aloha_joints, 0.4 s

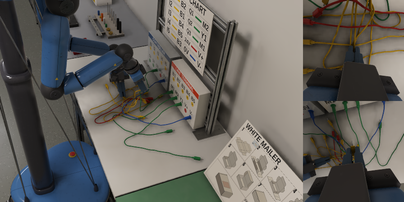R joints -4 -18 132 -1 -90 4, 395 -202 185, 40 0 -92, -1 -100 0, 11. L joints -23 -7 89 36 -70 -77, 355 -32 24, -1 -59 -81, -100 1 0, 5. Torso joints 789. Base. Camera -97 -1372 1182, 32 69 -65, 92 -38 5
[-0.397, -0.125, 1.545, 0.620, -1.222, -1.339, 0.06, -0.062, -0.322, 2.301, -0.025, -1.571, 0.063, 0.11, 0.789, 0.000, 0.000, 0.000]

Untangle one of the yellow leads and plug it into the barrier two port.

[-0.248, -0.217, 1.628, 0.637, -1.308, -1.477, 0.00, -0.062, -0.321, 2.302, -0.025, -1.572, 0.063, 0.00, 0.789, 0.000, 0.000, 0.000]
